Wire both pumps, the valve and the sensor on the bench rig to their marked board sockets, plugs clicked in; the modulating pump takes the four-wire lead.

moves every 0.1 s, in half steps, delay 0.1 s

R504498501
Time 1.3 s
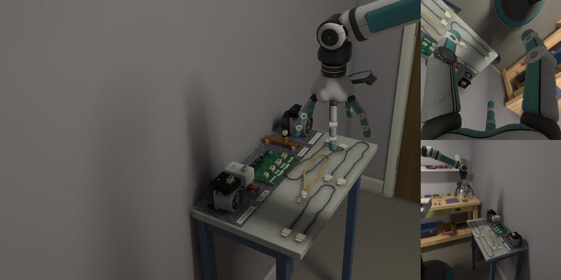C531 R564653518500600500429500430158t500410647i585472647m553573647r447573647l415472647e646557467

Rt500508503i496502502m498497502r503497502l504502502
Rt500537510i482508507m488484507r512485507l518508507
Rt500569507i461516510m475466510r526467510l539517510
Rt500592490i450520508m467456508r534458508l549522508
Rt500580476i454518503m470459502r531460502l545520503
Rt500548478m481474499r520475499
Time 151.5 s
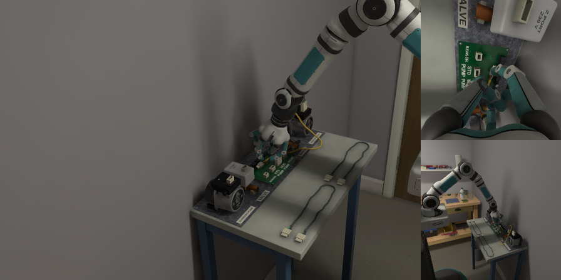C531 R529726600470595511484484597038t500528600i514496647m516522608r485522608l479493646e602587557

R496496519477526487500
R497496521478526486500
R497496521481526485500
R498496520482526483500
R498496520485526482500
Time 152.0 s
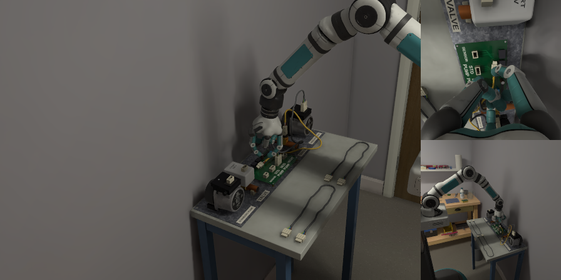C531 R527725605485599497508504600038t500528600i514496647m516522608r485521608l479493646e599594563

R497498521487526481500
R496498523492518486500
R498498524495510493500
R498498515
R500498504
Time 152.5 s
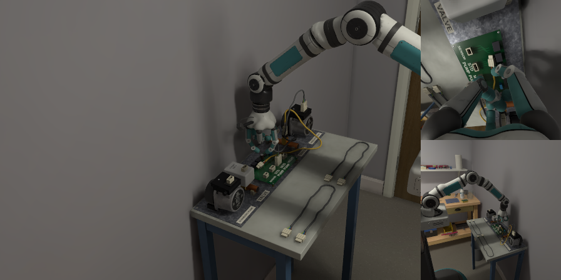C531 R527725610497599490526510596039t500528600i514496647m516522608r484522608l479493646e596603567

R500498500500500500500
hold
hold
hold
R509516505498500495500
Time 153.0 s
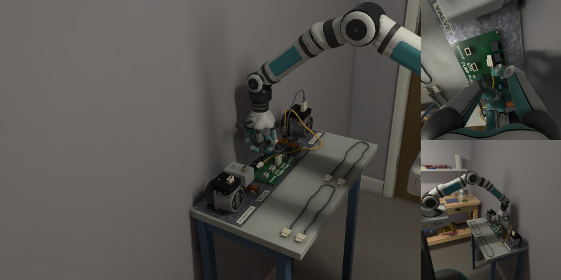C531 R526725611497599490526511596039t500528600i514496647m516522608r484522608l479493646e595604568

R515534511500500488500
R515546511500500488500
R513544505500500491500
R510532499500500496500
R505520491
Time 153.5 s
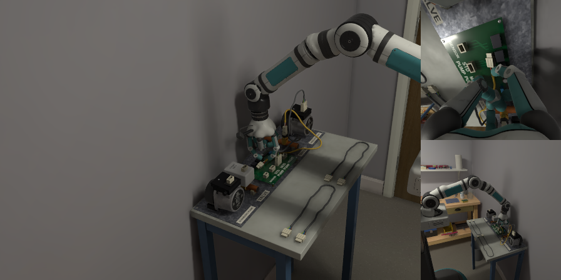C531 R529735612506599489527509596039t500528600i514496647m516522608r484522608l479493646e593612570

R502508492
R501504494
Ri501499500
R503500499i503498501
Ri504497502
Ri505496503
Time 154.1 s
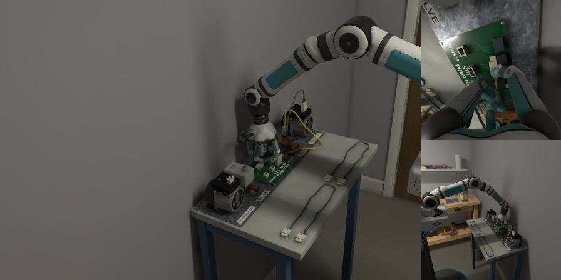C531 R529737611506599489527509596039t500528600i512496646m516522608r484522608l479493646e592613570

Ri506496503
R506500501503506504500i507496504
R509500500507514508500i508496504
R509502500511518509500
R508506502510518506500i507499504
R504506500507510504500i507502503
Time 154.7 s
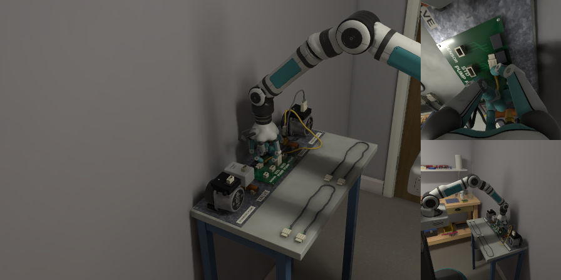C531 R530737611501600494534506594039t500528600i514493647m516522608r484522608l479493646e593609569

R503506499i507506503
R502506497497496494500i507509502
R501504494492490486500i507509502
R500504491490482485500i507509502
R501506489492478486500i506506502
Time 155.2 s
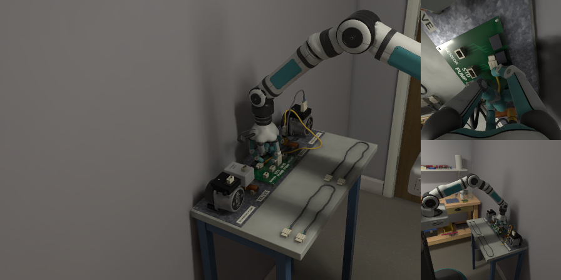C531 R530737610503600494535505593039t500528600i514497647m516522608r484522608l479493646e593610568

R503506486493480492500i505500502
R504506484494482494500i504493503
R504506481495484497500i504487503
R502506480498486499500i506487504
R503504483500490500500i509486505
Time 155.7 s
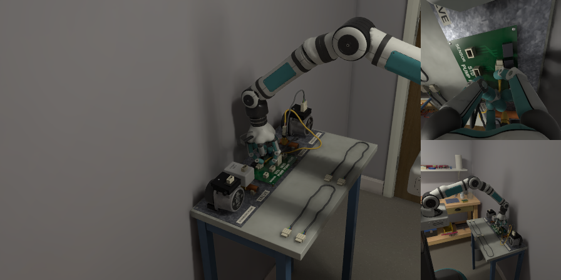C531 R529737607511599489519509598039t500528600i513502645m516522608r484522608l479493646e590614568

R502502488500494500500i511485506
R501500494498496499500
Ri504498502
R502496501500500500500i496507498
Ri493510497
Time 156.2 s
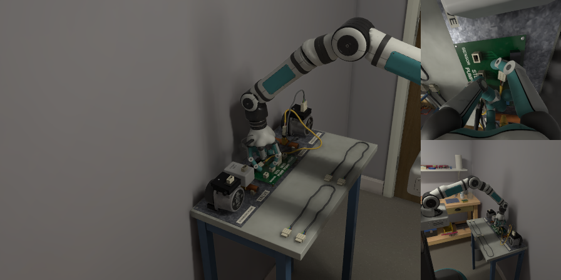C531 R529738604512599489513509599039t500528600i521484650m516522608r484522608l479493646e590614567

Ri493508497
hold
hold
R503492502499502506500i499501499
R503484502495504513500
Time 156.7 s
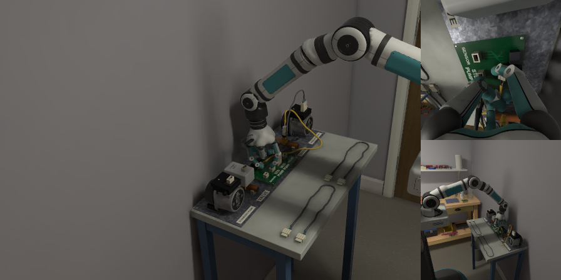C531 R529737604512599490513509599039t500528600i514495647m516522608r484522608l479493646e590613566

R504480505493506521500
R503488506491508529500
R502492508492510535500
R503496511497514535500
R503498511504516534500
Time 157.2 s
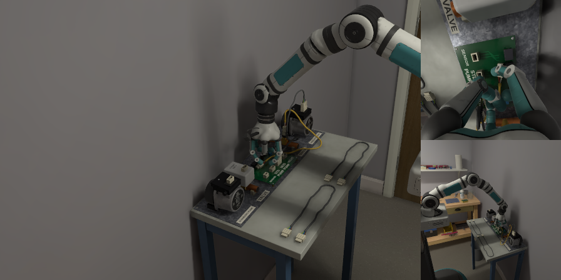C531 R528734605490598483516518597039t500528600i514495647m516522608r484522608l479493646e596605569

R500498509509516533500
R499498511514518528500
R499500511520518522500
R501500507517514514500
R503498504509506508500
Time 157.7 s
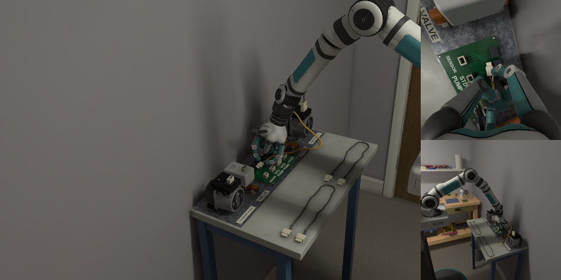C531 R527734609461592497527514595039t500528600i514495647m516522608r484522608l479493646e601598569

hold
hold
hold
Ri506498500l502501500
hold
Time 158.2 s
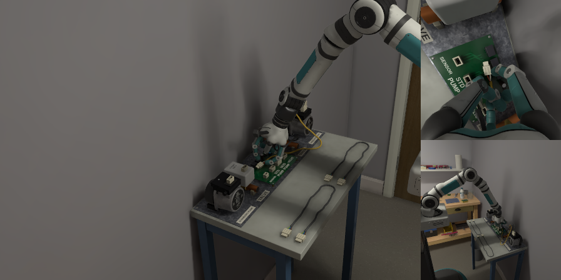C531 R527734610458591502529511595039t500528600i514495647m516522608r484522608l479493646e602597569

hold
hold
Ri501500500
hold
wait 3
Rl504501500
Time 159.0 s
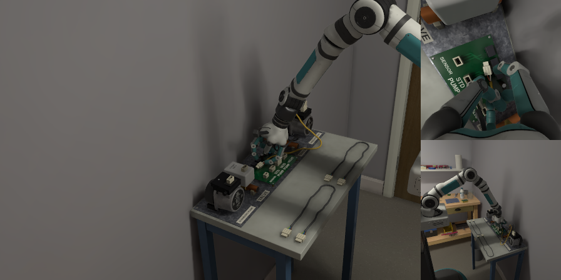C531 R527734610458591502529511595039t500528600i519494647m516522608r484522608l481494646e602597569

hold
hold
hold
hold
hold
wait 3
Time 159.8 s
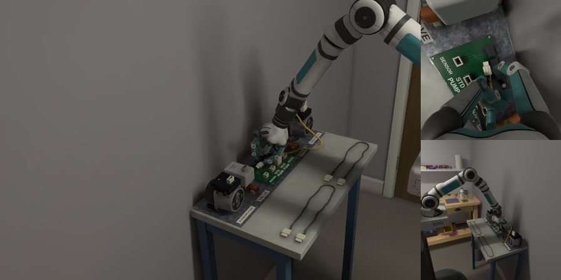C531 R527734610458591502529511595039t500528600i519494647m516522608r484522608l484495646e601597569

R503508495502502505500
R506518494503502506500
R505518496503500504500
R500512500
R498510499l498500502
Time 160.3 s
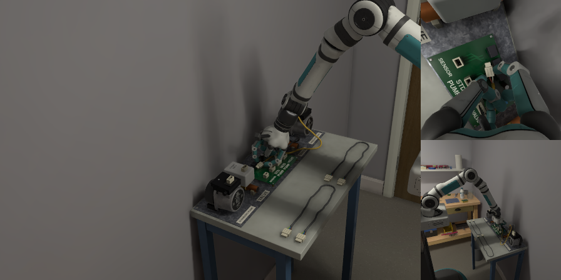C531 R527737609456590504529510595039t500528600i519494647m516522608r484522608l486495646e601598569

Rl495501503
Rl492501504
Rl487500505
Rl485500506
Rl485500505
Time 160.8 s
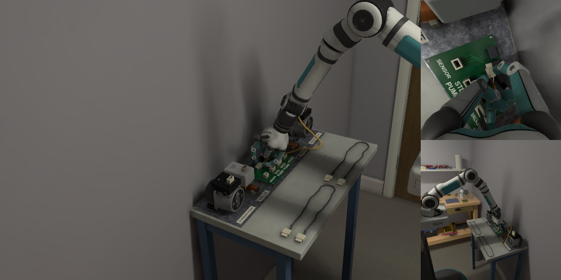C531 R527738609456590504529511595039t500528600i519494647m516522608r484522608l489496645e600599569

hold
R505492498500496500500l487500503
R508482498498488499500l489500503
R505482498497478498500l490498502
R500486500497470498500l497497500
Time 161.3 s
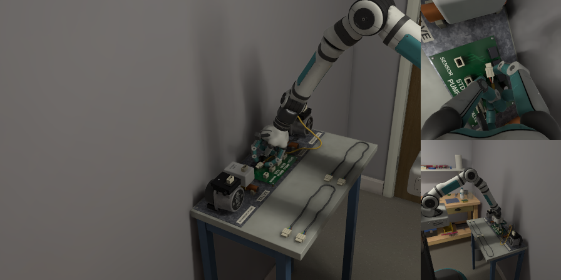C531 R527736609456590500523511597039t500528600i519494647m516522608r484522608l478496649e601598569

R496490503497466496500l505498498
R496494503499466493500l507500498
R496496503500466491500l507501498
R495498502500466491500
R494498503501466489500
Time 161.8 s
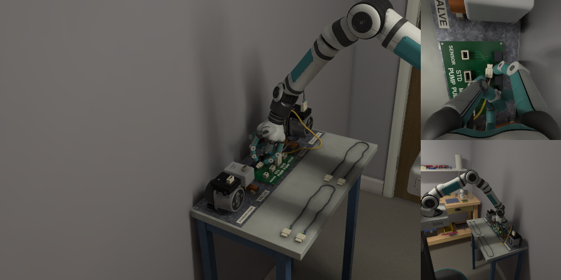C531 R526734609464592486493512599039t500528600i519494647m516522608r484522608l483495647e601601572

R492498502502466488500
R493496501505468487500
R492496502506468485500
R491494504507468483500
R492494507508468482500
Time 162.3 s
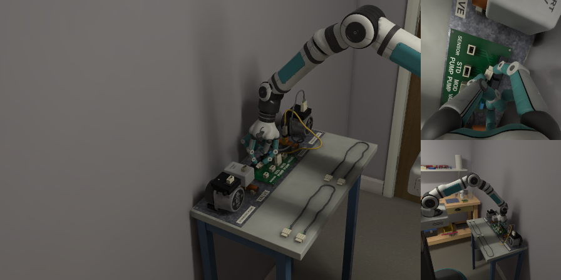C531 R524735608481596481465511593039t500528600i519494647m516522608r484522608l484491647e597607572

R492494507508468482500
R493494505509470480500l500504500
R494494503511472481500
R493496501510474483500
R497498501507482488500
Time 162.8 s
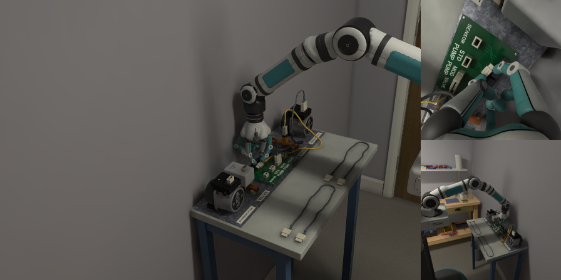C531 R522735609503599488443512582039t500528600i519494647m516522608r484522608l485493646e591614569

R500498500
hold
hold
Ri507498500l493499500
hold
Ri507498500
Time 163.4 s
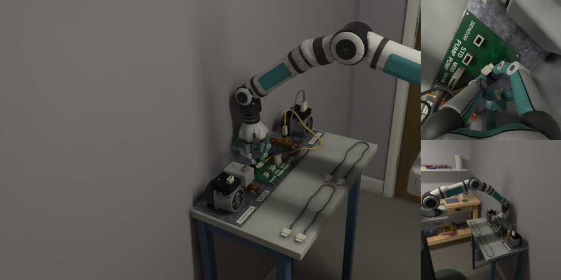C531 R522735609507599490440512579039t500528600i520493646m516522608r484522608l485494646e589617568

Rl493498500
Rl492498501
hold
hold
hold
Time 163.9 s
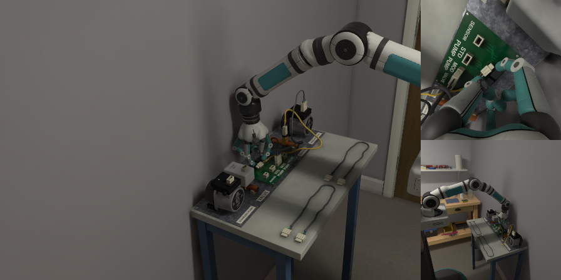C531 R522735609507599490440512579039t500528600i527491646m516522608r484522608l476492646e589617568

hold
R511508497510506506500
R518516492519512511500l498500500
R517518491514508508500
R512522495i501499501
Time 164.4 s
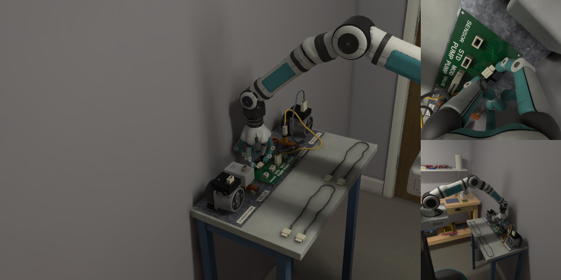C531 R523736608502600499443502582039t500528600i527493646m516522608r484522608l475492646e590612566

R510524499i501496502
Ri500495503
R511522501i499494503
Ri497493502
Ri497493502
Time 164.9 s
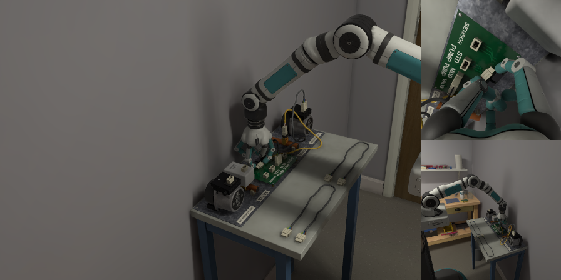C531 R522737608500600499444501583039t500528600i525492644m516522608r484522608l475491646e590611566

R513522501500500496500i496493502
Ri502500502
R505498498i504504501
Ri505505501
hold
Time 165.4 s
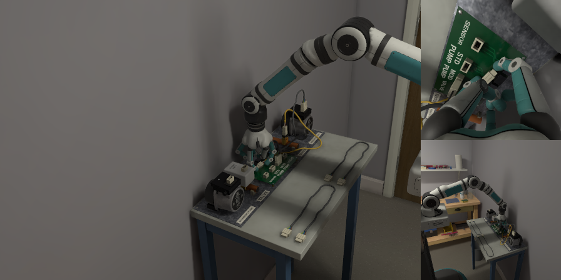C531 R524740608503600499444502583039t500528600i525489647m516522608r484522608l475491646e589613566

hold
hold
R505502498
hold
R504502497
Ri501500500
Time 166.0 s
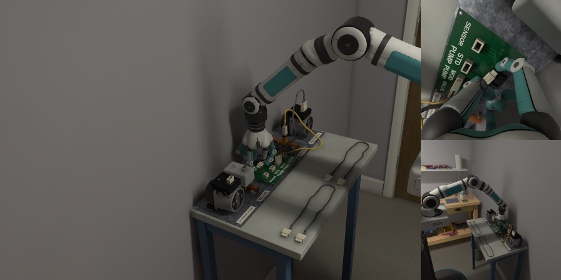C531 R524740608503600500444502583039t500528600i527491647m516522608r484522608l475491646e589613566

Ri502499500
hold
Ri503499500
Ri503499501
Ri501499501l506503501
Ri500500501l507503499
Ri496501501l513505494
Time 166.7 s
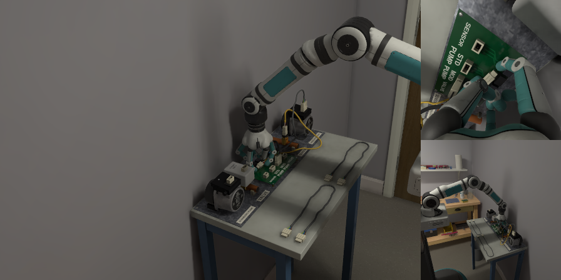C531 R524740608503600500444502583039t500528600i528491646m516522608r484522608l476492647e589613565

Ri494502501l513505493
R504502500i487504494l513505493
Ri487504493l512505492
Rl512504492
Ri489503495l513502492
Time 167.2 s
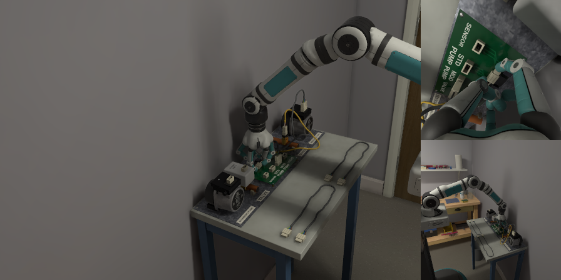C531 R524740608502600499444502583039t500528600i526492646m516522608r484522608l485497643e589613566

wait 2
R504498500499498502500
R506496497499496502500
R508494491500492500500
R509492484500486500500
R507494479499484502500
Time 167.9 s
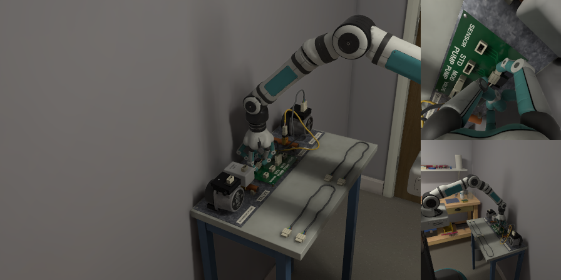C531 R525739607503600499442502581039t500528600i525493646m516522608r484522608l488498641e590611565

R507496476499482502500i494501497l505502496
R504498472500482500500l503501498
R504500472500482500500
R503498483
hold
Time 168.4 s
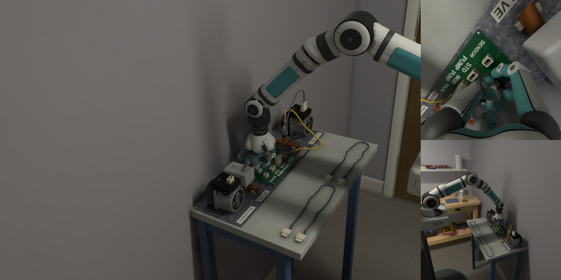C531 R526739600502600500429502570039t500528600i514496641m516522608r484522608l499499634e590607562

R502498501
R502498501
R501488503499498502500
R495476509496494503500
R494474515495488504500
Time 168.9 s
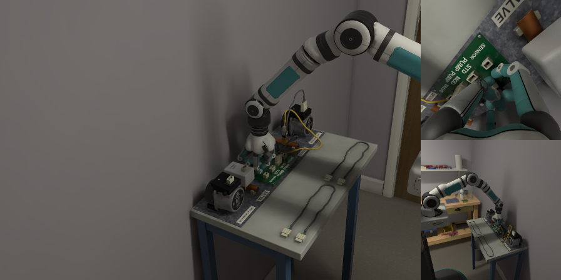C531 R525738599502600500428502569039t500528600i514496641m516522608r484522608l499499634e590607561

R495480520493486505500
R499484522493484505500
R499488527492484507500
R502492529492484507500
R506494531492484507500
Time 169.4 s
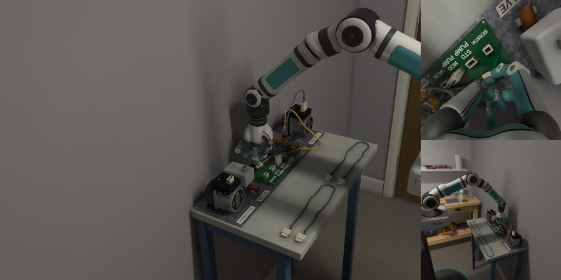C531 R523733605498600493419502559039t500528600i514496641m516522608r484522608l499499634e592607565

R509494528491486509500
R512496527491486509500
R516500525492486507500
R515500522492486507500
R512498516494490506500
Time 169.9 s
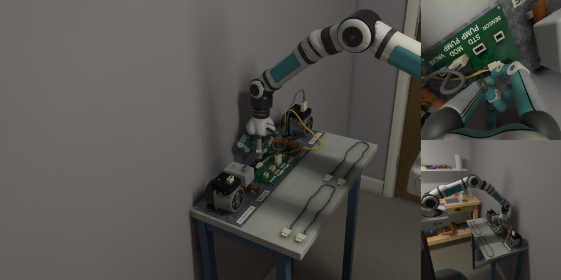C531 R525733612493598484411501546039t500528600i514496641m516522608r484522608l499499634e595610571

R507498508
R503498502
hold
hold
Ri494502500l497500504
Rl491498507
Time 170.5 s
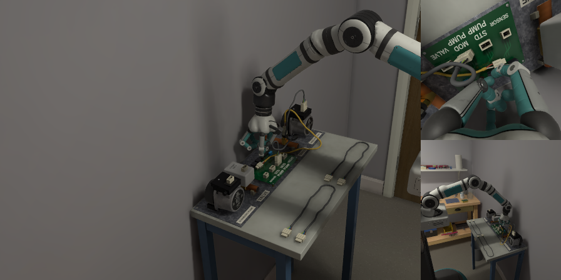C531 R527733614491598481409500542039t500528600i514496641m516522608r484522608l499499634e596611573

Ri494502500
Ri492503498l492497506
Ri492503496l494498505
Ri491503496
Ri491503495l496498504
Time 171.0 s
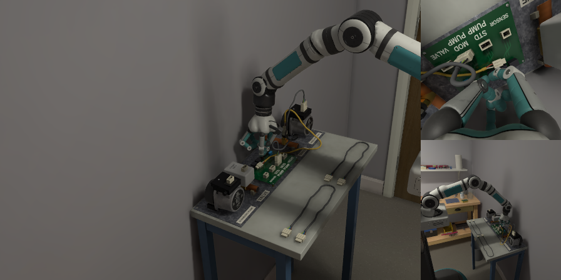C531 R527733614491598481409500542039t500528600i505499640m516522608r484522608l489497642e596611573

Ri491503495l497499503
hold
Ri496501497
hold
hold
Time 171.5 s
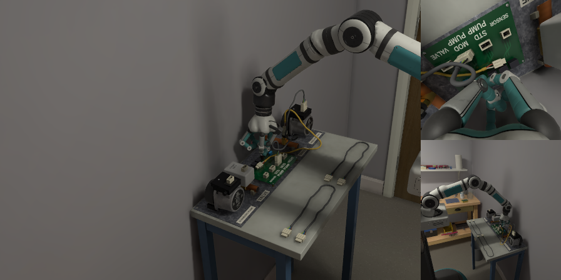C531 R527733614491598481409500542039t500528600i494502634m516522608r484522608l485495647e596611573

R502504501500506500500
R500510500503512499500
R500514500504514497500
R500516500504516497500
R502518501503514499500
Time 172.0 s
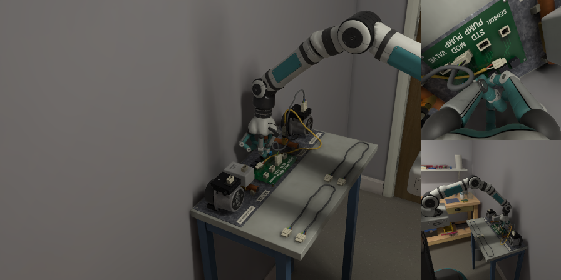C531 R526735614491598483413500549039t500528600i494502633m516522608r484522608l485495647e595612573

R503516502502510501500
R503512502
R503508499
R504504497
R507502495
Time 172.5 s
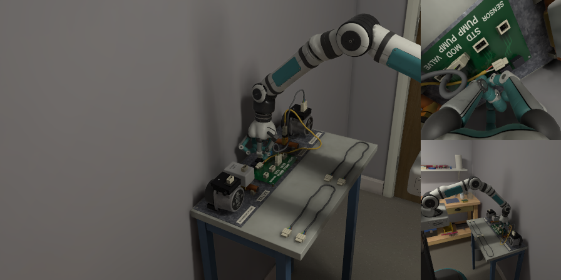C531 R526738615491598485417500556039t500528600i494502633m516522608r484522608l485495647e595614573

R507502492
R503502490499500502500
R496500486
R492500482498500503500l500499499
R488498480497500505500
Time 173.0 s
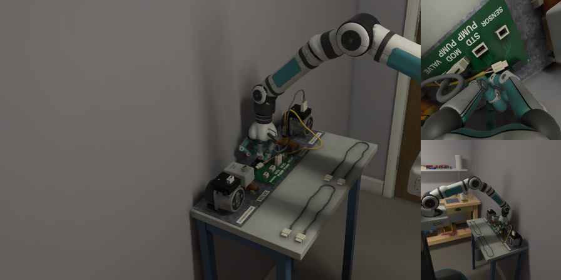C531 R526739613491598485417501556039t500528600i494502633m516522608r484522608l485495647e594613573

R488498480495500504500
R488496480495500504500
R487496479495500504500l500501501
R487496479
R487498479496500503500l502502501
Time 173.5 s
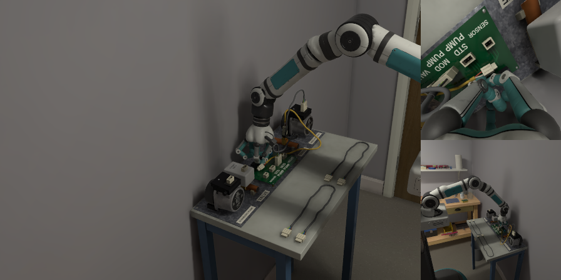C531 R522739607487597481417500556039t500528600i494502633m516522608r484522608l484494646e593613571

R488498480495500504500
R491498483l503501500
R493498487l503500499
R497498494l501500499
Rl500499499
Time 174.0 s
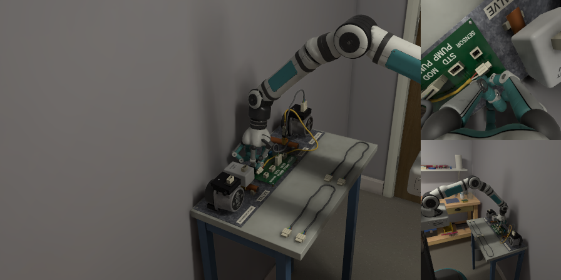C531 R518739602486597479417500556039t500528600i494502633m516522608r484522608l485496648e592613569

Rl499499499
hold
hold
hold
R503496499
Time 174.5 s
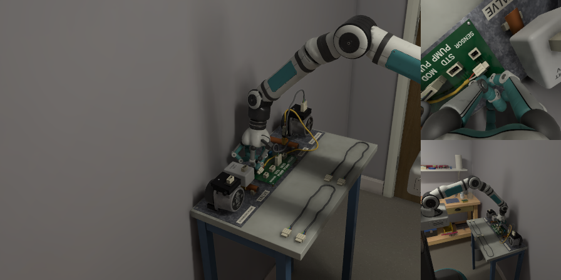C531 R518739602486597479417500556039t500528600i494502633m516522608r484522608l485495647e592613569

R503484499498504499500
R503472499498510499500
R503474502498518495500
R506484501499524493500
R505490503499528493500
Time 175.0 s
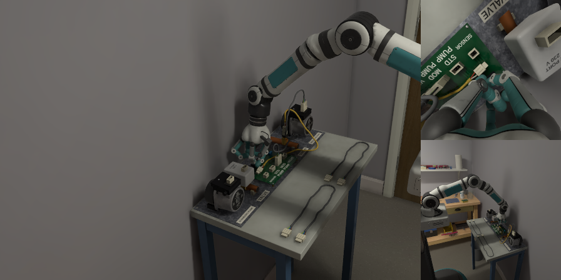C531 R518735602486597479421502562039t500528600i494502633m516522608r484522608l485495647e593610569

R507490504498530492500
R509492505498530492500
R510494506498528492500
R513498505498528492500
R513498505499530493500
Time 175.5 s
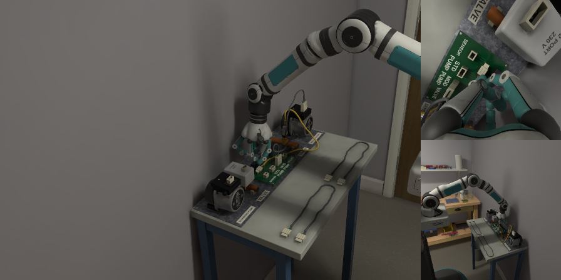C531 R520733603488597481441508581039t500528600i494502633m516522608r484522608l485495647e593609568

R511498504499530493500
R511498504499528493500
R511500504499528493500
R511500504499528493500
R511500504499528490500
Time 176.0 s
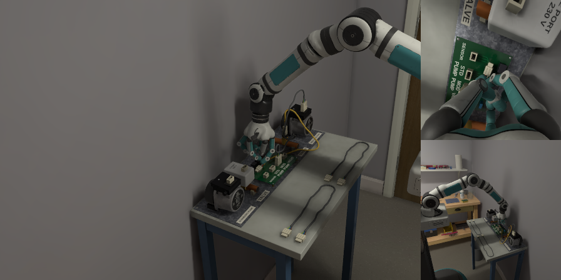C531 R523733604490598483467513593039t500528600i494502633m516522608r484522608l485495647e594608568

R511500501499530490500
R511502501499530493500
R513502501501528494500
R512502502502528492500
R511500501500530491500
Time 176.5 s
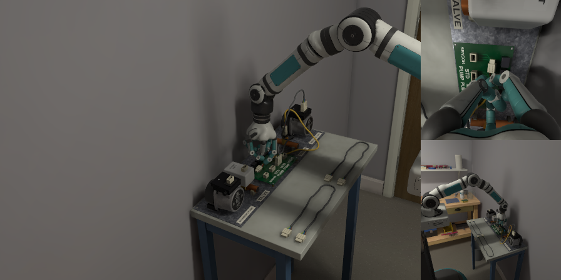C531 R525734605494599485494515599039t500528600i494502633m516522608r484522608l485495647e594608568

R511502501499530493500
R511502501501526494500
R509500500502516497500
hold
hold
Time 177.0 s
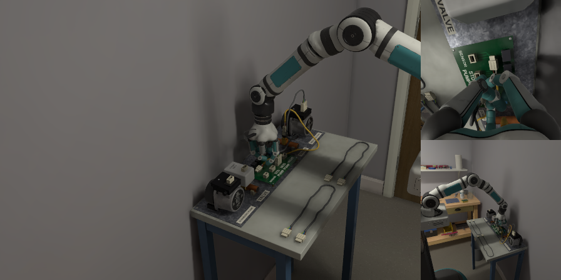C531 R527735606497599487519514597039t500528600i494502633m516522608r484522608l485495647e594607568

hold
hold
Ri512496509l502501500
hold
Ri512496509
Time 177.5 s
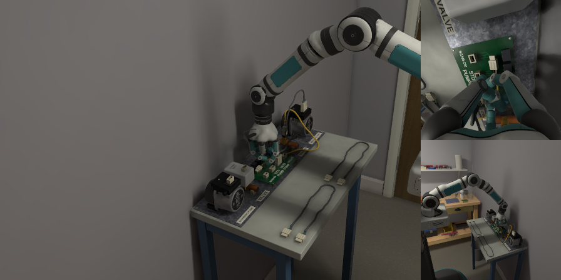C531 R527735606497599487519514597039t500528600i495502634m516522608r484522608l485495647e594607568

Ri513496508
hold
hold
hold
hold
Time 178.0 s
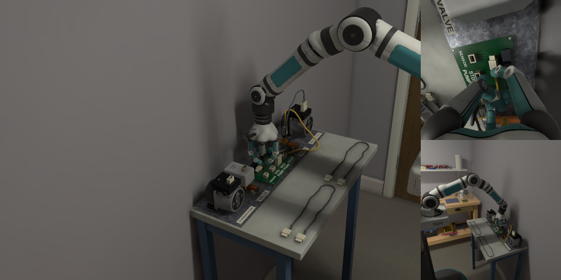C531 R527735606497599487519514597039t500528600i513496647m516522608r484522608l487495647e594607568

hold
R506498510501508503500
R509498521504516505500
R510498524507520508500
R507500520507518508500
R507502516507514508500
